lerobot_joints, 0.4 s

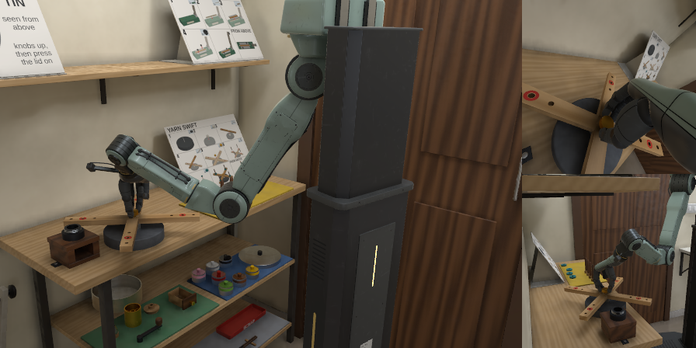R joints -45 23 96 -40 -110 68, 548 297 919, 0 0 -100, 77 -64 0, 23, tips 18 32 148, 30 74 149, 7 75 149, -13 51 67. Torso joints 660. Base. Camera -822 855 1504, 75 -59 -30, -61 -79 2
{"j1.pos": -45.0, "j2.pos": 22.9, "j3.pos": 96.3, "j4.pos": -39.7, "j5.pos": -109.8, "j6.pos": 67.6, "grip.pos": 20, "thumb_x.pos": 18.1, "thumb_y.pos": 32.1, "thumb_z.pos": 148.2, "index_x.pos": 30.4, "index_y.pos": 73.9, "index_z.pos": 148.7, "middle_x.pos": 7.4, "middle_y.pos": 74.8, "middle_z.pos": 148.7, "ring_x.pos": -13.4, "ring_y.pos": 51.0, "ring_z.pos": 67.3, "t1.pos": 659.6, "forward.pos": 0.0, "left.pos": 0.0, "turn_left.pos": 0.0}

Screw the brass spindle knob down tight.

{"j1.pos": -44.8, "j2.pos": 22.5, "j3.pos": 96.9, "j4.pos": -39.1, "j5.pos": -108.6, "j6.pos": 65.5, "grip.pos": 22, "thumb_x.pos": 18.1, "thumb_y.pos": 30.9, "thumb_z.pos": 148.2, "index_x.pos": 30.3, "index_y.pos": 75.0, "index_z.pos": 148.8, "middle_x.pos": 7.4, "middle_y.pos": 75.9, "middle_z.pos": 148.7, "ring_x.pos": -13.4, "ring_y.pos": 51.1, "ring_z.pos": 67.2, "t1.pos": 659.7, "forward.pos": -0.1, "left.pos": 0.0, "turn_left.pos": 0.0}
